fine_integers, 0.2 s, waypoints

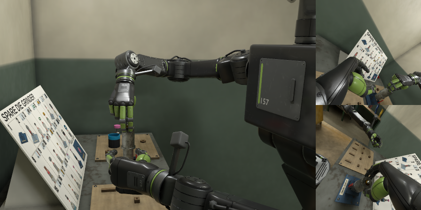R 435 -267 155, -2 0 -100, 36 93 0, 32, tips 10 24 124, 25 70 125, 5 70 125, -10 43 56, -22 42 51. L 499 -26 162, -18 -98 0, -98 18 0, 25, tips 15 -19 124, 15 -74 125, 7 -43 74, -10 -40 66, -21 -39 59. Base. Camera 651 616 415, -33 -92 -20, -94 33 2
43520,-26675,15494,-5789,-30708,10,3173,1020,2352,12372,2488,7002,12502,523,7048,12540,-1002,4297,5594,-2180,4154,5108,49860,-2555,16217,10710,-12881,10715,2458,1502,-1921,12427,1478,-7441,12541,663,-4318,7391,-986,-3991,6590,-2118,-3942,5912,0,0,0

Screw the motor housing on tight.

43507,-26734,15455,-5775,-30691,-5,6137,1345,799,12371,2432,8519,12505,571,8470,12535,-1002,4147,5944,-2130,4004,5408,49832,-2560,16234,10709,-12881,10716,2444,1495,-1850,12430,1488,-7497,12560,661,-4320,7403,-991,-3982,6587,-2091,-3945,5914,11,30,4
